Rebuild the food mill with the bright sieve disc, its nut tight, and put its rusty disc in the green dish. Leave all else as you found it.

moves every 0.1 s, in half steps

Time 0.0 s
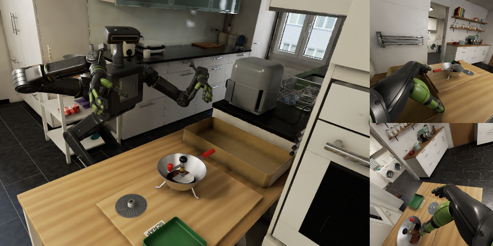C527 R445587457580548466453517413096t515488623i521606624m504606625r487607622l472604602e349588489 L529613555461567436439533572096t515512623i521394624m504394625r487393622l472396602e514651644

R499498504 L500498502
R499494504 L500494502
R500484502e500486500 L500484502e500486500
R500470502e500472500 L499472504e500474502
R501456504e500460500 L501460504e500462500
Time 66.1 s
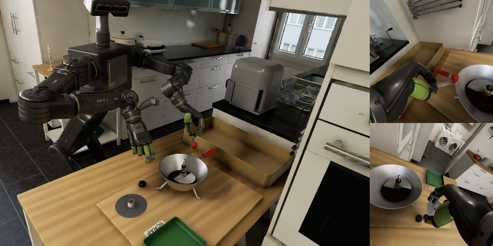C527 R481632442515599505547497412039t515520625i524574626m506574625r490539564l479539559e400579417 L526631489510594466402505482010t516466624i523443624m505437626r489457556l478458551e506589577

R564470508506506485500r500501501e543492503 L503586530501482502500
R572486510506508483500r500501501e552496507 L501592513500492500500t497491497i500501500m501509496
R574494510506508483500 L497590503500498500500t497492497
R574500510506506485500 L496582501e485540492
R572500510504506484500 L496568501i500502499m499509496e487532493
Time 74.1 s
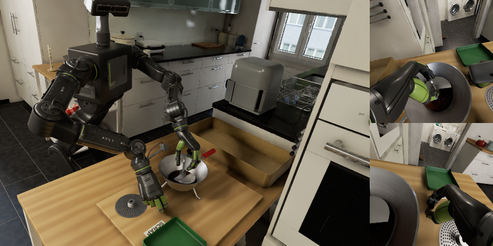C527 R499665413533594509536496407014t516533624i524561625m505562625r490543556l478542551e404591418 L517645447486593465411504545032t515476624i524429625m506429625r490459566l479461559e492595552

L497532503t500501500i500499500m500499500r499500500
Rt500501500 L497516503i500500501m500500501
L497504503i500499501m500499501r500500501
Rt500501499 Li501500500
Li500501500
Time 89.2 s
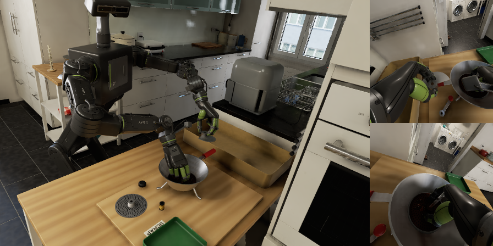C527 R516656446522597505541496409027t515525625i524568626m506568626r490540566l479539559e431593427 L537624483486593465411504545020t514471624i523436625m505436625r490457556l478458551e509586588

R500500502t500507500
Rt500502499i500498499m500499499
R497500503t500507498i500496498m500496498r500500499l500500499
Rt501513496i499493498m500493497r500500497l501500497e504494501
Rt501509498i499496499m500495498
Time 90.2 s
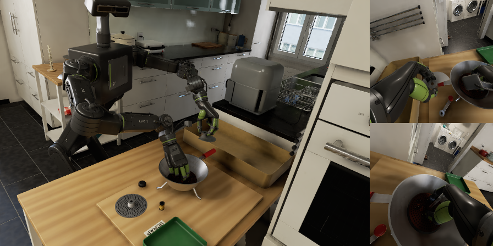C527 R516654446522597506541496409016t515532624i523562625m506564625r490540560l479539554e432592427 L537624483486593465411504545020t514471624i523436625m505436625r490457556l478458551e509586588

R500434502l500500498
R500424502t501516495r500501497l500501498
R500422502t501518494i499492497m499491496l500501498e496468493
R498424501t502519493m499490496e499466496
R500424502r500501499l500501499e502468499
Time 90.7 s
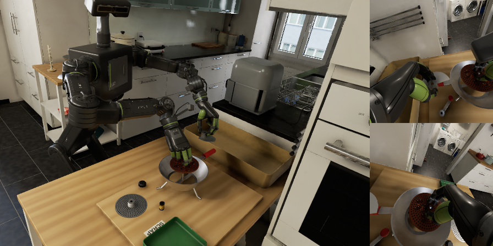C527 R516635446522597505541496409015t515533624i524562625m506563625r490541557l478541552e430584425 L537624483486593465411504545020t514471624i523436625m505436625r490457556l478458551e509586588

R499426496e500466498
R498440460r500501499l500501499
R495458420500504502500
R494482391500510502500
R495500379500512502500
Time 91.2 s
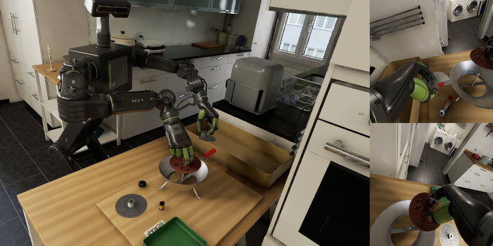C527 R515624428521598505537496407014t516533623i524562625m506563625r490542556l478542551e424579422 L537624483486593465411504545020t514471624i523436625m505436625r490457556l478458551e509586588

R495508375500512502500e476498490
R495508375498512501500
R494508379498514501500t501517494i498491497r499501500
R494510377497514503500
R494516379497512503500
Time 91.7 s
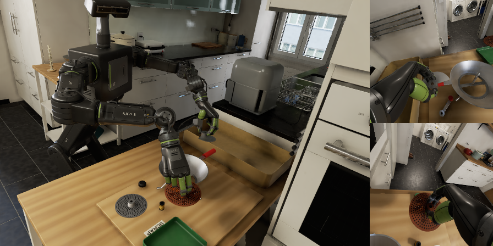C527 R514628393519598502526497404014t516533623i524562625m506563625r490543556l478542551e421580421 L537624483486593465411504545020t514471624i523436625m505436625r490457556l478458551e509586588

R494530387498512501500e527508509
R496554418498510501500
R499574454
R498578485498502500500
R498562500
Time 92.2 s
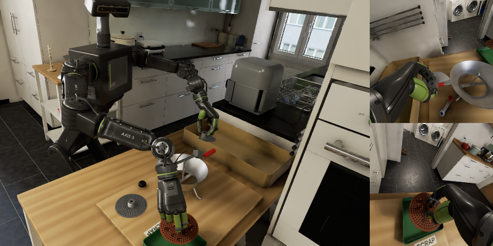C527 R514645376518598500520496402014t516533623i524562625m506563625r489543556l478542551e426586423 L537624483486593465411504545020t514471624i523436625m505436625r490457556l478458551e509586588

R499532506
hold
hold
hold
hold
R496520501
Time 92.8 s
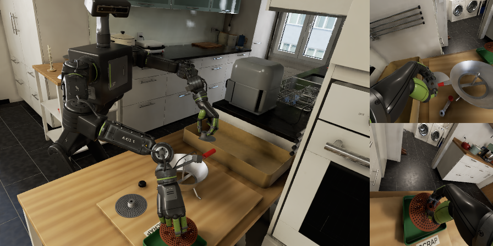C527 R514648377518598500520496402014t516533623i524562625m506563625r489543556l478542551e426588423 L537624483486593465411504545020t514471624i523436625m505436625r490457556l478458551e509586588

R494542499
R496554499
R498552501
R497540503
R497524503t500517494 Lt502484495
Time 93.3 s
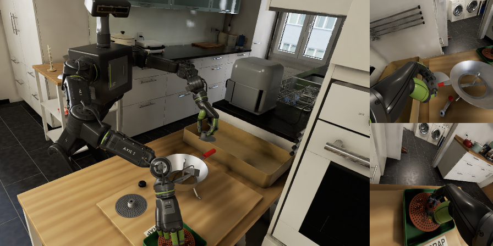C527 R513661376518598500520496402014t516533623i524562625m506563625r489543556l478542551e428594425 L537624483486593465411504545020t514471624i523436625m505436625r490457556l478458551e509586588

R499514504
R497510503
R497506503
hold
hold
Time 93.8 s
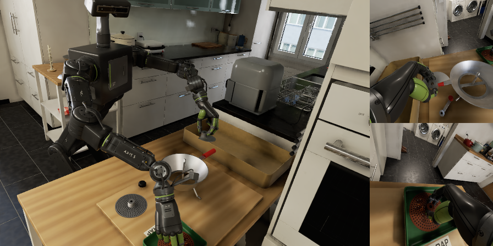C527 R513664376518598500520496402014t515533623i524562625m506563625r489543556l478542551e429595426 L537624483486593465411504545020t515471624i523436625m505436625r490457556l478458551e509586588

R498498501t500509498i499495499m500495498
R498492501t499500500i500499500m500499500
R498470501t500498500i500502500m500502500
R497446503t500497500i500505500m500504500e490472491
R489430512500498500500t501490500i500512500m500511500r500499502l500499501e477462484
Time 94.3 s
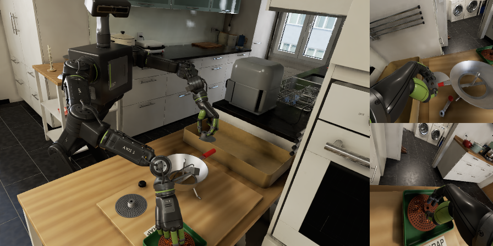C527 R513657376518598500521496402021t514530624i524565625m506566625r489543556l478542551e428593425 L537624483486593465411504545020t515471624i523436625m505436625r490457556l478458551e509586588

R475432527500496500500t501483500i500516500m500517500r501497503l501498505
R449454547500492498500m500513500r500498506l500499504
R425478568501486496500t500491500i500507500r500499504l501498504
R412492579503484497500r500500503l501499504
R409496582503482497500r500500502l501499504
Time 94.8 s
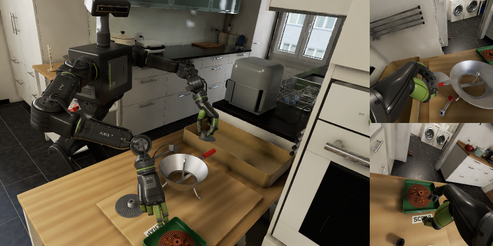C527 R496649391520598502531495405052t515514624i524580625m506581625r490540562l479539557e406586418 L537624483486593465411504545020t515471624i523436625m505436625r490457556l478458551e509586588

R411498583503482497500r500500502
R413500583503484497500r500500502
R421506577502488499500r500500502l500500501
R429512567502492499500r500500502
R443516556r500500502
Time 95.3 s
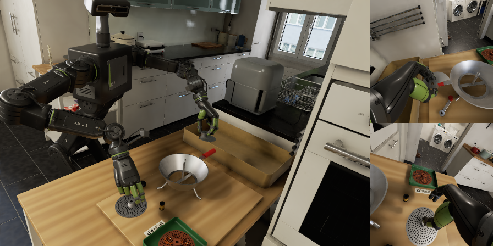C527 R475651410523597505541495409052t515513624i524580625m506581625r490540565l478539559e383582418 L537624483486593465411504545020t515471624i523436625m505436625r490457556l478458551e509586588

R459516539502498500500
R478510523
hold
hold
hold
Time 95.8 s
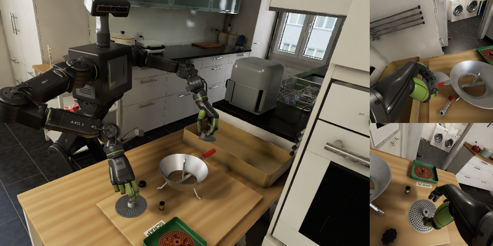C527 R471653414522597505541496409052t515513624i524580625m506581625r490540566l478539559e379582418 L537624483486593465411504545020t515471624i523436625m505436625r490457556l478458551e509586588

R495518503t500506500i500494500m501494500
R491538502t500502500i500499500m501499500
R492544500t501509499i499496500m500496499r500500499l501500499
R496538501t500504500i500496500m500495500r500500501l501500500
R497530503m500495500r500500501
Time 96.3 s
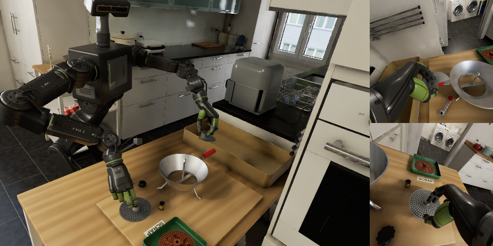C527 R471662414523597505541495409039t515521624i524575625m506575625r490540566l479539559e381584418 L537624483486593465411504545020t515471624i523436625m505436625r490457556l478458551e509586588

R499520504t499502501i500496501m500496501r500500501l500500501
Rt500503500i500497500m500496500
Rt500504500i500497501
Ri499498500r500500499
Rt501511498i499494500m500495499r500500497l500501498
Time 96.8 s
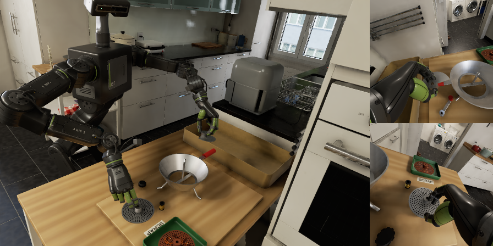C527 R471662413524597504541493409032t515524624i524573625m506570625r490540566l479539560e382584418 L537624483486593465411504545020t515471624i523436625m505436625r490457556l478458551e509586588

Rt501518495i498490498m500491497l501500497
R494512507t502519494i498488498m500490497r500500497l501500497
R494492507t499492501i500497500m500503501r500500502l500500501
R497470505t499485504i500498501r500500502l500500502 L499496504
R517460488
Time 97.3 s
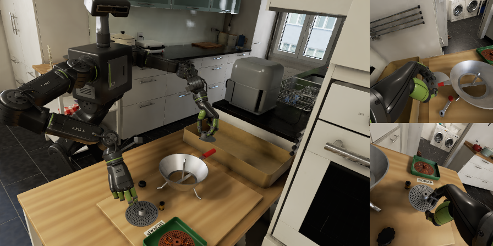C527 R471659413522597505541495409025t515527623i524568625m506568625r490540566l479539559e381584418 L537624483486593465411504545020t515471624i523436625m505436625r490457556l478458551e509586588

R535474476
R534504478e534506494 Lt500484495
R522530485
R510534494
R500526502
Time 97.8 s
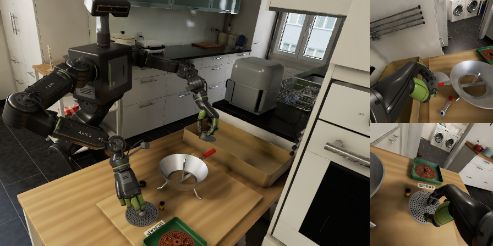C527 R478662408523597505541495409029t515524624i524567625m506569625r490540566l479539559e387585417 L537624483486593465411504545020t514470624i523436625m505435625r490457556l478458551e509586588

R495518505i500502500
R495518505
Ri500502501
Ri500503501
R495512505
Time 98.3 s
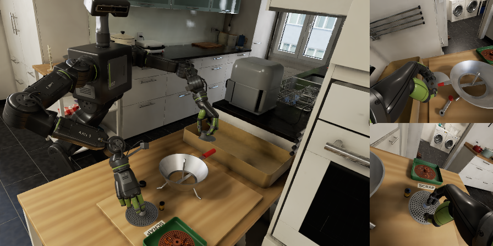C527 R478662408524597504541494409029t515524624i524567624m506569625r490540566l479539559e387585417 L537624483486593465411504545020t514470624i523436625m505435625r490457556l478458551e509586588

R495496505i500504502
R497476503i499504502m500501500 Lt502485495
R510468492
R522474487i500499500
R519504490
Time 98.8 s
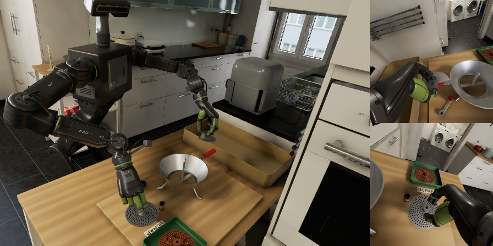C527 R481658406522597506541496409032t515524624i523571626m506570625r490540566l479539559e388585417 L537624483486593465411504545020t514470623i523436625m505435625r490457556l478458551e509586588

R509528496
R500532500i500499499
R498522501
R498510501
hold
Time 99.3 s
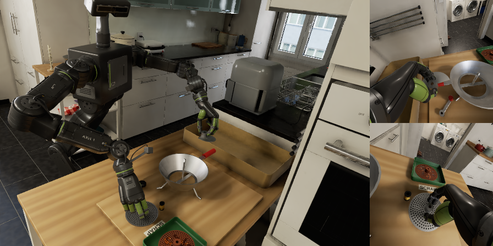C527 R481665406522597506541496409031t515524624i524569625m506570625r490540566l479539559e391587417 L537624483486593465411504545020t514470623i523436625m505435625r490457556l478458551e509586588

hold
R499498504t500505500i500496500m500495500
R499500504
Rt500505500i500496500
R498500501t500504500i500496500m500495500
Rt500504500i500496500 Lt503485496
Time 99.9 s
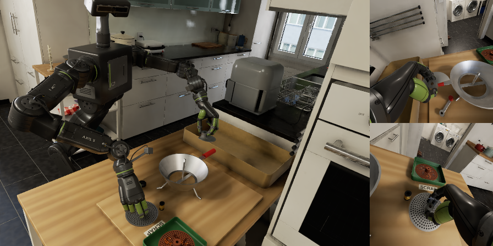C527 R481665406522597506541496409019t515530624i524565625m506564625r490540566l479539559e391587417 L537624483486593465411504545020t514470623i523436625m505435625r490457556l478458551e509586588

Rt500502500i500499500m500499500
R499498504t501509497i499497499m500497498r500500498l500500499
Rt501517494i499494498m500494497r500500497l500500497
Rt502519493i499491497m499492496l501500497
Rt501519494i499489497m499490497r500500497
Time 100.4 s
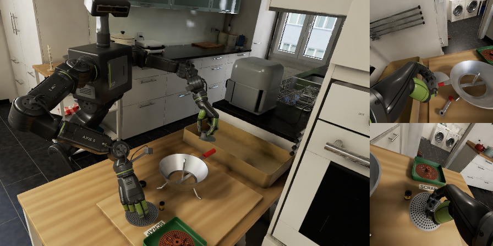C527 R482666406522597506541496409015t516533623i524563625m506563624r490540563l479539557e391587417 L537624483486593465411504545020t515471624i523436625m505436625r490457556l478458551e509586588

R496480501m499490496r500500497l501501498
R492452500l501500498
R492424498i498491497r500500497l500500498
R496406499l500500498
R501396504500500502500r500501497l500500498
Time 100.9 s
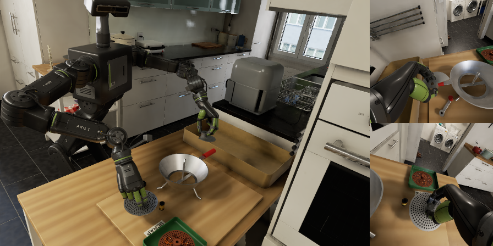C527 R480649405522597505541496409014t515533624i524562625m505562625r490540559l479540553e386583417 L537624483486593465411504545020t515471624i523436625m505436625r490457556l478458551e509586588

R506392508
R520400519500498502500l500501498
R539414543500498502500e541488494
R556440566497500503500m501491496r499501499e574490492
R568470581
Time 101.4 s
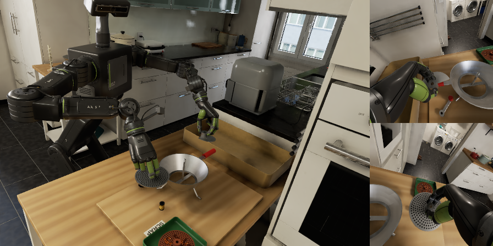C527 R490628415520598504542496409014t515533624i524562625m506563625r490541557l479541551e392579417 L537624483486593465411504545020t515471624i523436625m505436625r490457556l478458551e509586588

R574492589
R576498591500500502500r500501499l500501499
R572500590 Lt501485495
R572500590498500501500
R564500580e597500533
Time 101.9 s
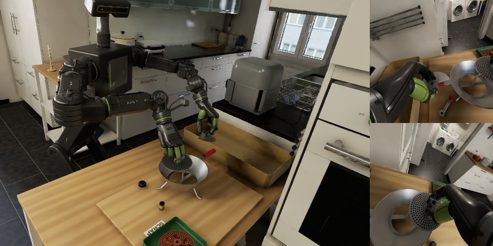C527 R510629439518598504542496409014t515533624i524562625m506563625r490542556l478542550e421582421 L537624483486593465411504545020t515470623i523436625m505436625r490457556l478458551e509586588

R550498564
R531496541500500500500
R512496519
hold
hold
